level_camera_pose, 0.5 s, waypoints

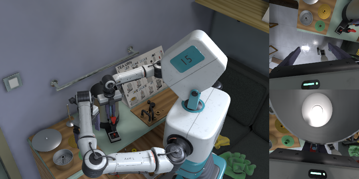R -123 1238 1202, 1 100 0, 93 -1 38, 22. L -205 1093 912, 0 100 0, 51 0 86, 128. Base. Camera 1384, 1 65 76, 100 -1 0
R469810551501600500593499538022 L449773478500600500551500586128 B500500500

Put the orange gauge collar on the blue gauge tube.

R469814551501600500593499538033
